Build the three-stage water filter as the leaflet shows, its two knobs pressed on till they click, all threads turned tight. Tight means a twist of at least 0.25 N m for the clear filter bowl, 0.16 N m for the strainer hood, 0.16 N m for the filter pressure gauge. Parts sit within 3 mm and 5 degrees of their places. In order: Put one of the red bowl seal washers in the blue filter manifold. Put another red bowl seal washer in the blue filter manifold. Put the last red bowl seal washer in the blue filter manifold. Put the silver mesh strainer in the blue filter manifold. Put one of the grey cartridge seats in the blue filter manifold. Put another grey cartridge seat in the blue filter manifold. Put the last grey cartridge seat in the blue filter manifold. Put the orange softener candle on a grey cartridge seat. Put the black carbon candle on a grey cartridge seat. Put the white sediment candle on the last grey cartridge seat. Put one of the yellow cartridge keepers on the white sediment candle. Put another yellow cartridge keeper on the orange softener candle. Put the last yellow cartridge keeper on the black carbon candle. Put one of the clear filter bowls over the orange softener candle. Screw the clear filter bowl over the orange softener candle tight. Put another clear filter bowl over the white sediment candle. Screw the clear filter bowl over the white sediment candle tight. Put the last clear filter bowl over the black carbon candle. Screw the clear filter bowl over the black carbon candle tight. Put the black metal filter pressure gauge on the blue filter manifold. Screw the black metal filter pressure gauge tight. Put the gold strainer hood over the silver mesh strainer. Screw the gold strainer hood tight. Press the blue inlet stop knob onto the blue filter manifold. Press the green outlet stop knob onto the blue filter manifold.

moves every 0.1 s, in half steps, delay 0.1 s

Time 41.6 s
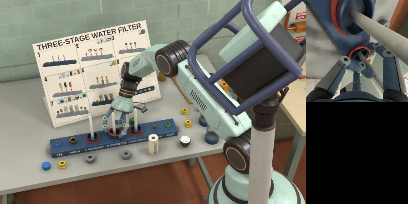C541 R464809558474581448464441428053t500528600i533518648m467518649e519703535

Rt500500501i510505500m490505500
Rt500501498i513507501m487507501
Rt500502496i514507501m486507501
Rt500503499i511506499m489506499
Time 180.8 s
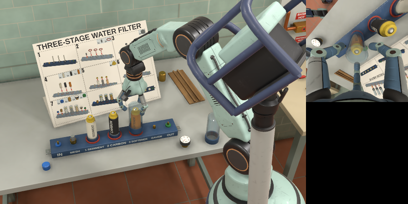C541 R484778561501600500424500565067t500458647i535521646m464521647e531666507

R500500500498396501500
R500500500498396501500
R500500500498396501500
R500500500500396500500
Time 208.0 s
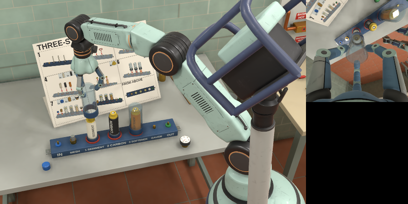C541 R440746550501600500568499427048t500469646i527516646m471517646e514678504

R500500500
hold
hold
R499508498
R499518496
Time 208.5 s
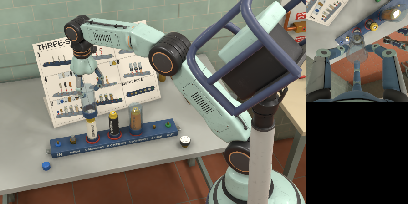C541 R440747550500600500568500427048t500469646i527516646m471517646e514678504

R499522496
R502524499
R502540499
R500556500
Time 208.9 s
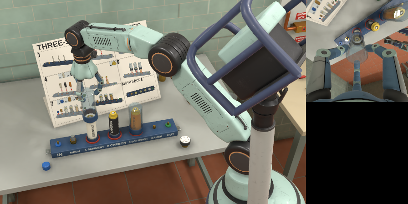C541 R440754549500600500568500427048t500469646i527516646m471517646e513678504

R500572500
R502578499
R502568499
R500554500
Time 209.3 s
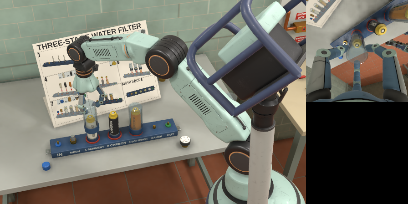C541 R440770549500600500568500427048t500469646i527516646m471517646e511682505

R500540500
R500528500
R502514499
hold
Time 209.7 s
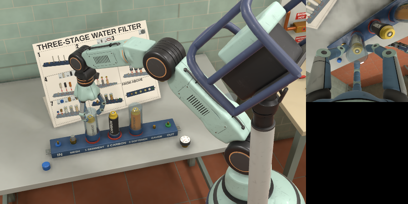C541 R440777549500600500568500427048t500469646i527516646m471517646e510684506

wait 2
R501498502
R501500502500504500500
R501502502500516500500
R503504501500528500500
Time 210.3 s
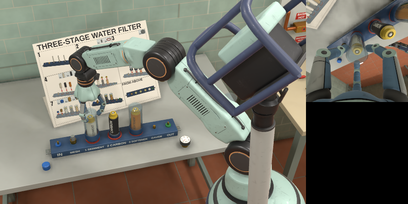C541 R440777549500600500566500425048t500469646i527516646m471517646e510684506

R503504501500534500500
R503504501499538498500
R503504501499540498500
R503504501501538497500
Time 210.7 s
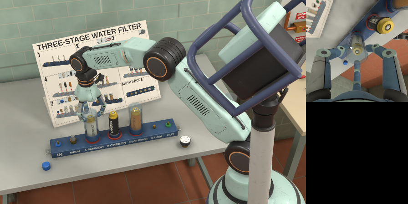C541 R440777549500600500544500410048t500469646i527516646m471517646e510684506

R503502503502554499500t499515495i484489494
R501502502500584500500
R501502502499604498500
R501502504499610498500
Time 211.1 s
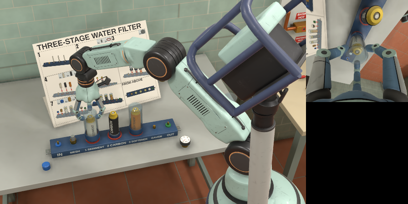C541 R440777549500600500495500400049t500469646i527516646m471518646e510684506

R501504504500610500500
R501502504500610500500
R501502504499612498500t499515495i483489493m519484491
R501502504501612497500
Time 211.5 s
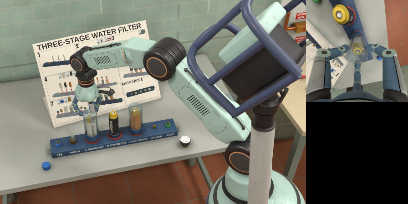C541 R441777549500600500423499436049t500469646i528516647m472518646e510684506

R501502504502610499500
R501502504500610500500
R501502504500610500500t499515495i481491493m517484492
R501504504502608499500
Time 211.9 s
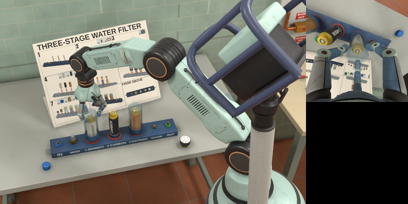C541 R440777549500600500401500514048t500469646i529515647m473518646e510684506

R501502504501610497500
R502502506499610498500
R504502505500612500500i480493493m516483492
R504502505502610499500
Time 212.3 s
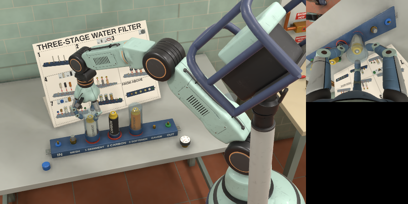C541 R440777549500600499443501582048t500468647i529514646m473517646e510684506

R504502505502610499500
R504502505502612499500
R503502503502610499500
R503502503499610498500
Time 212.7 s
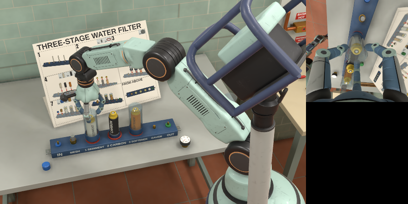C541 R440777549500600500522500597048t500467647i528514646m472515646e510684506

R505502503499612498500
R505502503501612497500
R503502503502610499500
R503502501502610499500
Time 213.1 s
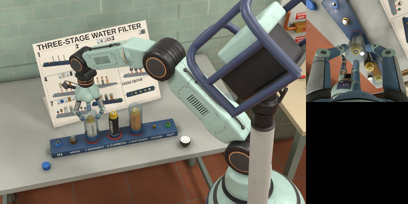C541 R440777549500600500587500549048t500467647i527515646m470514646e510684506

R503502501501610497500i485493494m519487492
R503502501499610498500
R503502501500586500500
R503502501500540500500
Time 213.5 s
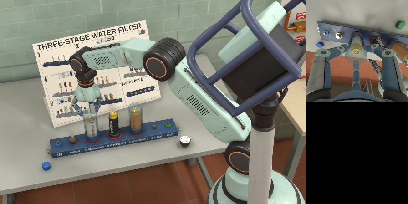C541 R440777549499600500596500471049t500467647i526516646m469514647e510683506

hold
R501502502501502497500t499517494i486491494m520488492
hold
hold
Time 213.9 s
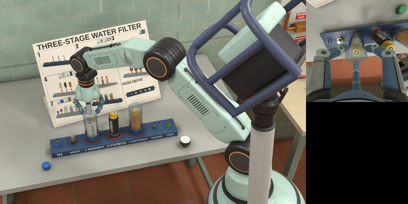C541 R440777549500600500592500461048t500468647i526516646m469515647e510684506

Rt500509498i493495498m510494497
R502502499499498498500t500499500i499500500m500499500
R499502498499494498500t500498500i502501500m498501500
R499502498500486500500t500496500i503502500m497502500
R499502498500452500500t500492500i509504500m494505500
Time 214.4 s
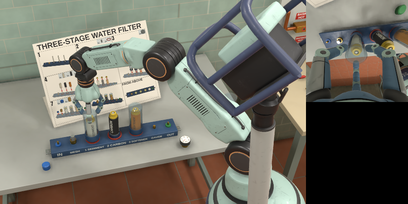C541 R440778549500600500593500464053t500465647i527517646m467516647e509684506

R499500498500416500500t500492500i509504500m495505500
R500500500500398500500t500495500i507503500m498503500
R500500500498396501500t500499500i503501500
R500500500498396501500t500501500
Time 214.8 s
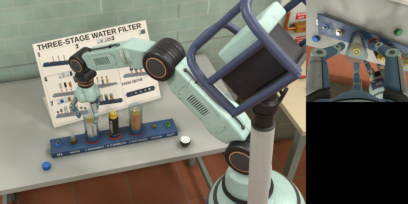C541 R440778549500600500597500526068t500458647i535521646m463520647e509684506

R500500500500396500500
R500500500500396500500
R500500500498396501500
R500500500498396501500m501501500
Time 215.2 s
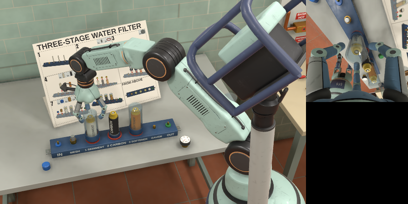C541 R440778549500600500550500587067t500459647i536520646m463520647e509684506

R500500500500396500500
R500500500500396500500
R500500500500398500500
R500500500498396501500
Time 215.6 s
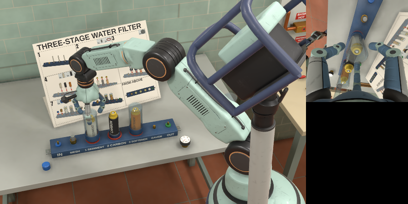C541 R440778549500600500474500597067t500459647i536520646m464521647e509684506

R500500500498396501500
R501500502500396500500
R500500500500396500500
R500500500500396500500
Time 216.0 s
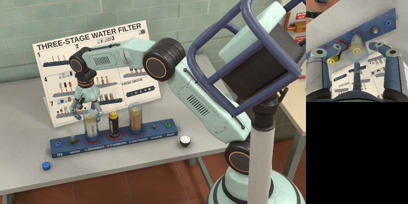C541 R440778549500600500413500549067t500459647i536520646m464521647e509684506

R500500500500396500500
R500500500500396500500
R500500500497396499500
R500500500497396499500
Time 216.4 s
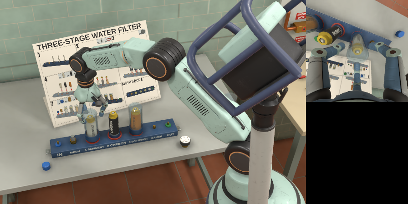C541 R440778549500600500404500473067t500459647i536520646m464521647e509684506

R500502500500396500500
R500500500501396502500
R500500500498396501500
R500500500498398501500
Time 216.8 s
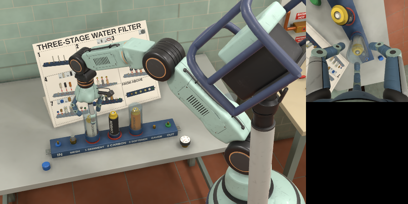C541 R440778549500600500452500412067t500459647i536520646m464521647e509684506

R500500500500398500500
R500498500500394500500
R500500500500394500500
R500500500498396501500
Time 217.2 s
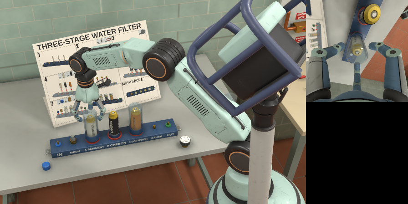C541 R440778549501600500528500404067t500459647i536520646m464521647e509684506

R500500500498404501500
R500500500500440500500
R500500500500480500500
hold
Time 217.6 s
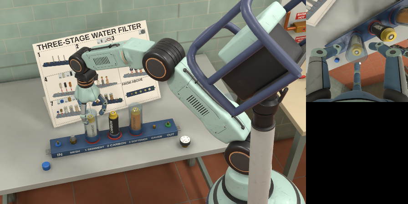C541 R440778549501600500575499434067t500459647i536520646m464521647e509684506

hold
Rt500505500i496498500m504497500
hold
R500500500501502502500t500505500i496498500m504497500
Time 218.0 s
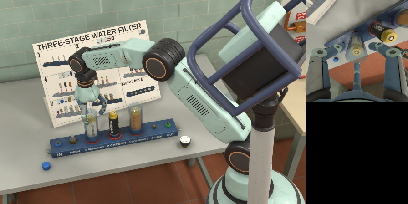C541 R440778549501600500575499434061t500462647i534519647m467519647e509684506

R500500500501504502500t500506500i496498500m505497500
R500500500500508500500t500505500i496498500m505497500
R499500498500518500500t500506500i496498500m505497500
R500500500500550500500t500500499i496498500m500500499
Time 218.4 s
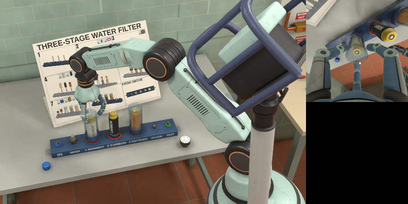C541 R440778549500600500570500428052t500466647i529517647m471518647e509684506

R502500499500584500500i496497500
R502502499500600500500t500507498i493496498m508494497
R500500500500604500500t500514496i487493495m516489494
R498500501499606498500t500519494i481491492m522486491
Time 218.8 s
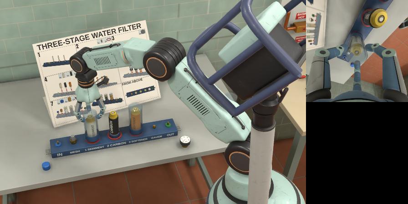C541 R440778549500600500507500400049t500468646i528515646m471518646e510684506

R498500501501604497500
R500500500502602499500t500516495m520485492
R500500500500602500500i481491492
R500500500500602500500m519484492
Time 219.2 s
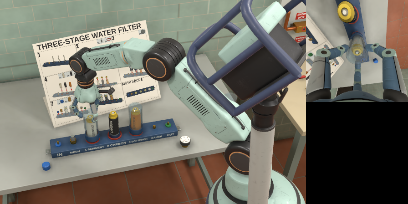C541 R440778549500600500434500425048t500469646i528515646m472519646e509684506

R501500502500604500500
R501500502502604499500
R501500502502604499500i480492492m518484492
R501500502500604500500
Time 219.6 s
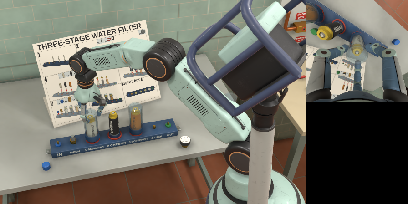C541 R440778549500600500400500493048t500469646i528515646m472518646e509684506

R501500502500604500500
R501500504500604500500
R501500504500604500500
R501500504500604500500
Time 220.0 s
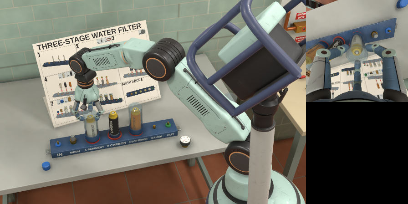C541 R440778549500600500424500565048t500468646i527515646m472518646e509684506

R503500503502604499500
R503500503501604497500
R503500503500604500500i480493492m518484492
R503500503500604500500
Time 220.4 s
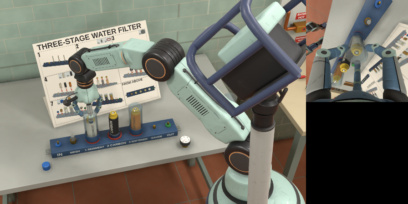C541 R440778549500600500493500600048t500468647i527515646m472518646e509684506

R504500501500604500500
R504500501502604499500
R504500501501604497500
R504500501499604498500
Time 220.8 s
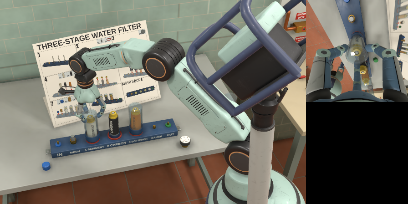C541 R440778549500600500565500576048t500468647i527515646m471517646e509684506

R504500501500604500500
R504500499502602499500
R504500499502604499500
R504500499500604500500
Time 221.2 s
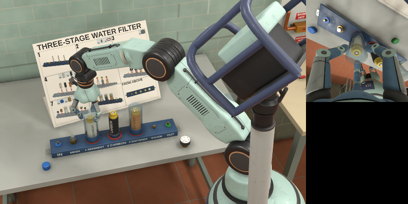C541 R440778549500600500600500507048t500468647i526516646m471517646e509684506

R502500499499596498500
R501500497501560497500
R501500497
hold
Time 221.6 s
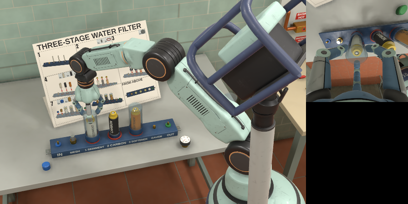C541 R440778549500600500592500462048t500468647i526516646m471517646e509684506

hold
Rt500508498i490496497m510492497
Rt500501500i499500500m501500500
R501500497500496500500t500498500i502501500m498501500
R501500497500486500500t500496500i503502500m497502500
R499500498500452500500t500492500i508504500m493504500
R499500498498414501500t500492499i508504500m495503500
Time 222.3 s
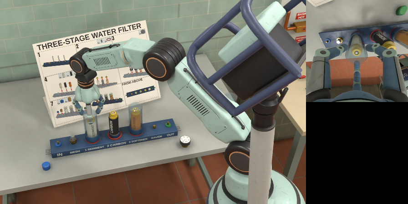C541 R440778549500600500595500470055t500464647i529517646m468518647e509684506

R500500500498398501500t500495500i506503500m497502500
R500500500500396500500t500499500
R500500500500398500500
R500500500500396500500
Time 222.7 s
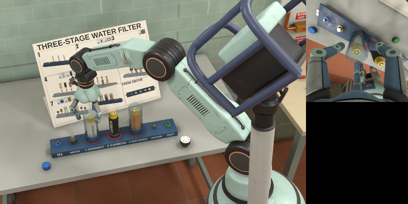C541 R440778549500600500590500544067t500458647i536521646m464521647e509684506

R500500500500396500500
R500500500500396500500
R500500500498396501500
R500500500498394501500
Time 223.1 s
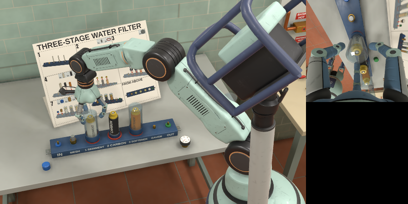C541 R440778549500600500533500594067t500459647i536521646m464521647e509684506

R500500500500394500500
R500500500500396500500
R500500500500396500500
R500500500500398500500
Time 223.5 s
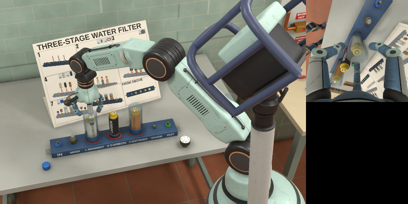C541 R440778549500600500456500590067t500459647i536521646m464521647e509684506

R500500500498396501500
R500500500498396501500
R500502500500396500500
R500500500500398500500
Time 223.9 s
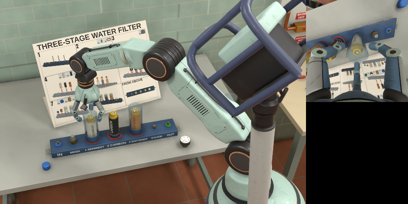C541 R440778549500600500405500531067t500459647i536521646m464521647e509684506

R500500500500396500500
R500500500500396500500
R500500500500396500500
R500500500500396500500
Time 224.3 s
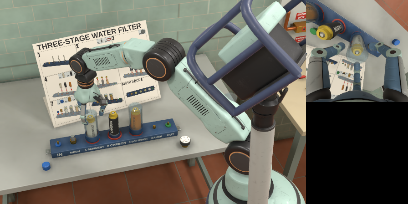C541 R440778549500600500411500455067t500459647i536521646m464521647e509684506

R500500500500396500500
R500500500500396500500
R500500500500398500500
R500500500498396501500
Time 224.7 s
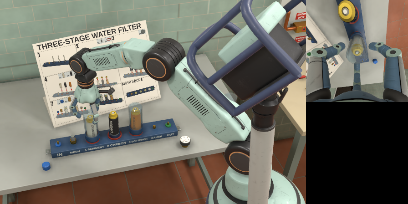C541 R440778549500600500470500405067t500459647i536521646m464521647e509684506

R500500500498396501500
R500500500500398500500
R500500500500396500500
R500500500500404500500
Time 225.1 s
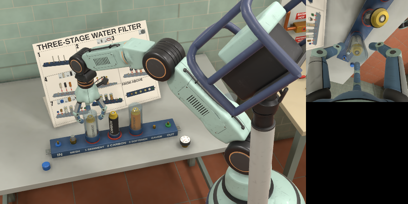C541 R440778549500600500546500411067t500459647i536521646m464521647e509684506

R500500500500440500500
hold
hold
R500500500500500500500
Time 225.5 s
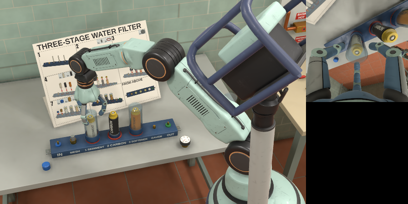C541 R440778549501600500575500434067t500459647i536521646m464521647e509684506

hold
Rt500505500i496498500m504497500
hold
Rt500505500i496498500m505497500
R500500500500502500500t500506500i496498500m505497500
R500500500500504500500t500506500i496497500m505498500
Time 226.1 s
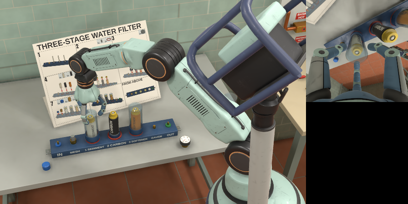C541 R440778549501600500575500434057t500464647i532519646m468518647e509684506

R500500500500508500500t500506500i496497500m505498500
R502500499500518500500t500500499i496498500m501500499
R502500499500550500500t500503499i499500500m502498499
R502500499500584500500t500509497i492496497m509494497
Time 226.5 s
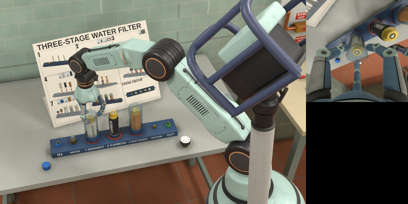C541 R440778549500600500566500425052t500465647i529516647m471518647e509684506

R500500500500602500500t500516495i485492494m516489494
R500500500500604500500t500519493i481490492m521487491
R500500500500602500500t500518494
R500500500502602499500
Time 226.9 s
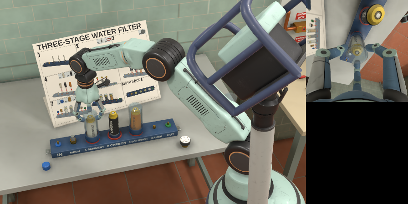C541 R440778549500600500497500400049t500468646i528516646m472517646e509684506

R500500500502604499500m519486492
R500500500500604500500
R500500500500604500500
R500500500500604500500
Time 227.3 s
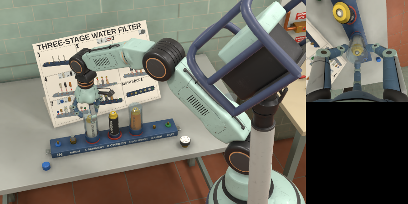C541 R440779549500600500427500431048t500468646i528516646m472518646e509684506

R500500500500604500500
R500500500499602498500
R500500500499604498500
R500500500500604500500
